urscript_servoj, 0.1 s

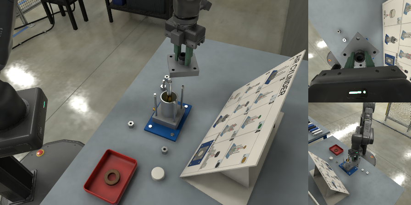R joints 1 49 50 0 81 -36, 702 -78 213, 0 0 -100, 57 -82 0, 29. Torso joints 442. Base. Camera 501 -616 660, 12 64 -76, 97 -23 -4
servoj([0.0209, 0.8552, 0.8687, 0.0022, 1.4127, -0.6255])
rq_move(188)
set_torso([0.442])
set_base([0.000, 0.000, 0.0000])

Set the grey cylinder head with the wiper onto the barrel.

servoj([0.0558, 0.7868, 0.8753, 0.0018, 1.4761, -0.4594])
rq_move(212)
set_base([0.000, 0.000, -0.0005])
